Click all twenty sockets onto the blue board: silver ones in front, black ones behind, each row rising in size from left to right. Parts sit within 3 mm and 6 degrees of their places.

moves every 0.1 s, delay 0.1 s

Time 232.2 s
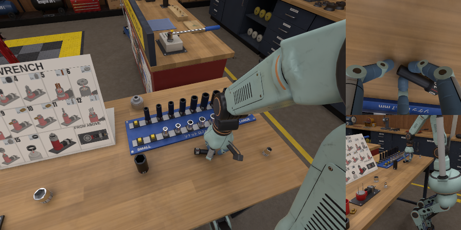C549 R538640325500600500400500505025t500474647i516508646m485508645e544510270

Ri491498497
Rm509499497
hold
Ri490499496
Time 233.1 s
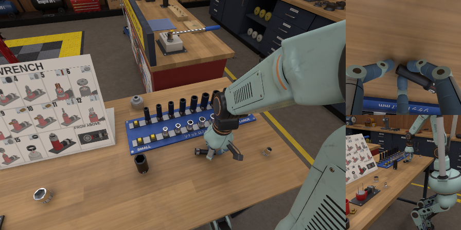C549 R537639325500600500400500505023t500474647i516506646m486506645e544510269

R498493500
R499495500
hold
hold
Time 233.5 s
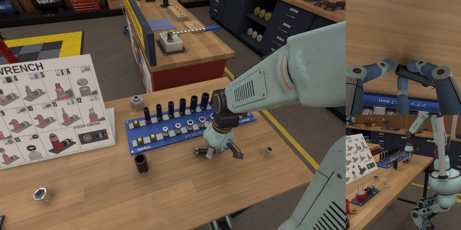C549 R537637325500600500400500505023t500474647i516506646m487506645e544509267

hold
R497495500
R495491501
R493489501
R493489501
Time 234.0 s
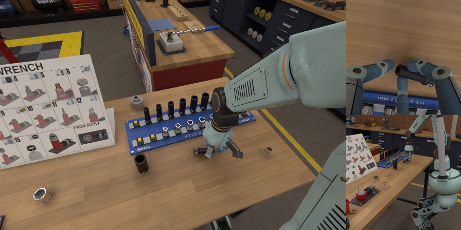C549 R536635325500600500400500505023t500474647i516506646m487506645e544509266

R492489500
R491490500
R490491500
R489492501
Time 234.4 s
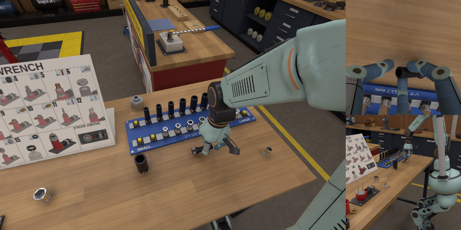C549 R532630326500600500400500505022t500474647i515506646m487506645e545508263

R489493501
R489494501
R488495500
R487496500
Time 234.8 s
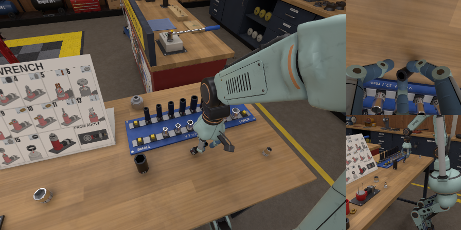C549 R527627326500600500400500505022t500474647i515506646m486506645e545508262

R487497501
R489498501
R494498500
R498499500
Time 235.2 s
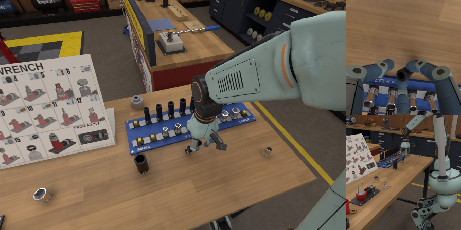C549 R522626326500600500400500505022t500474647i515506646m486506646e544508262

hold
hold
R499499500499500493500
R498499500498500485500
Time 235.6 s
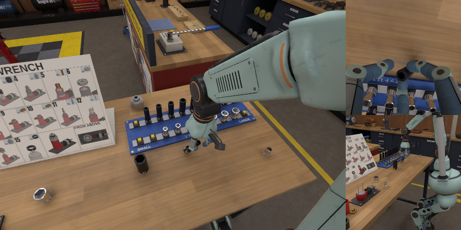C549 R522626326500600500400500505022t500474647i515506646m486506646e544508263

R497499501498500482500
R497499501498500482500
R498499500498500482500
R498499500498500482500
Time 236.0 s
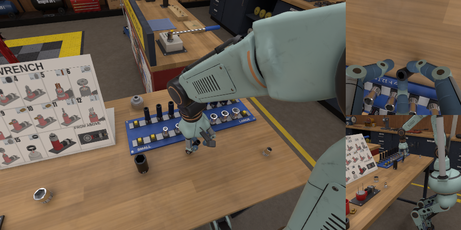C549 R521625326524597497403524505022t500474647i515506646m486506646e540510269

R497499500498500482500
R497500500498500482500
R497501501498500482500
R496501501498500483500
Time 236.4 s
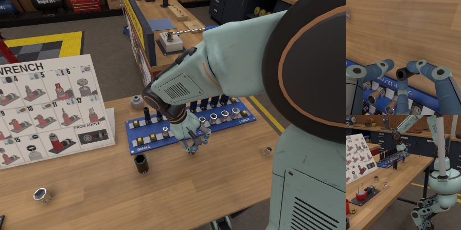C549 R521625326549587494413550504022t500474647i515506646m486506646e532514277

R497501500499500490500
hold
hold
R500500500500500500500
